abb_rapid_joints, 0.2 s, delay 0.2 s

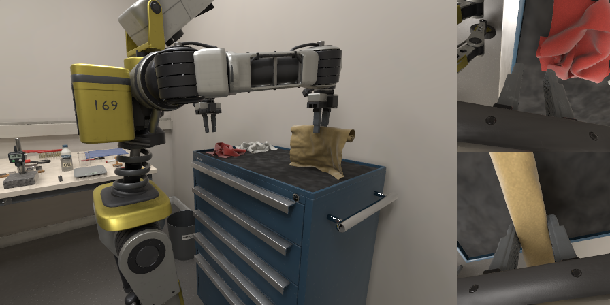R joints 96 22 -84 56 -90 100 -57, 578 -175 542, 0 0 -100, 100 1 0, 33. L joints 123 66 -118 119 -71 79 -41, 373 246 517, 0 -18 -98, 100 1 0, 26. Torso joints 484. Base. Camera -117 -626 614, 55 81 -20, 83 -56 0
T_ROB_R: MoveAbsJ [96.0,22.4,-84.3,56.2,-89.9,99.7,-56.5], vmax, fine, tool0;
T_ROB_R: g_MoveTo 33.3;
T_ROB_L: MoveAbsJ [122.6,66.4,-117.7,119.1,-71.0,78.6,-41.1], vmax, fine, tool0;
T_ROB_L: g_MoveTo 26.0;
Set_torso [483.9];
Set_base [0.0,0.0,0.0];

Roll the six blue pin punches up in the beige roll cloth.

T_ROB_R: MoveAbsJ [94.3,27.8,-84.0,67.9,-89.4,98.8,-50.3], vmax, fine, tool0;
T_ROB_R: g_MoveTo 24.2;
T_ROB_L: MoveAbsJ [122.7,66.5,-117.7,119.2,-71.1,78.6,-41.1], vmax, fine, tool0;
Set_base [0.0,0.1,0.0];
